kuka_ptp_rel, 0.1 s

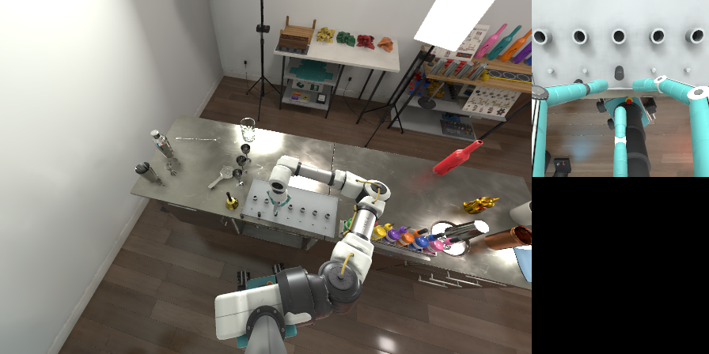R joints 70 48 -78 112 -104 92 27, 422 -143 144, -1 0 -100, -82 -57 1, 35, tips 0 -24 200, 21 12 199, -21 12 200. Torso joints 538. Base. Camera 41 -19 1145, 49 -8 -87, -17 -98 0

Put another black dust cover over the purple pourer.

PTP_REL {A1 -0.99, A2 -0.22, A3 -0.48, A4 -0.74, A5 -1.05, A6 -1.05, A7 -0.33}
GRIP(34.9)
